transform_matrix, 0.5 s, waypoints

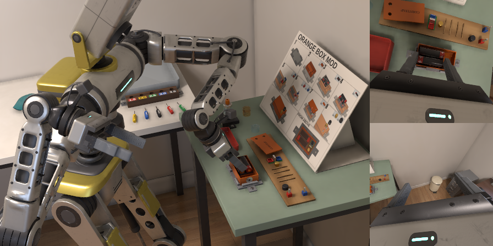R 310 -381 1251, 93 3 -37, 18 -90 39, 110. L 395 94 888, 49 30 -82, 53 -85 1, 64. Base. Camera 772 -1229 1910, -32 78 -54, 94 32 -9
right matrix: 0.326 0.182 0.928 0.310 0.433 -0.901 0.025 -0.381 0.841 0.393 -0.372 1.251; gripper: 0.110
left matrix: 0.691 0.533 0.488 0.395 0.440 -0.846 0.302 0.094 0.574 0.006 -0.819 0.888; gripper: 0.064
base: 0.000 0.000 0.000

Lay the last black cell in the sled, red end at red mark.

right matrix: 0.326 0.182 0.928 0.310 0.433 -0.901 0.025 -0.381 0.841 0.393 -0.373 1.251
left matrix: 0.691 0.533 0.488 0.395 0.440 -0.846 0.301 0.094 0.574 0.007 -0.819 0.888; gripper: 0.079
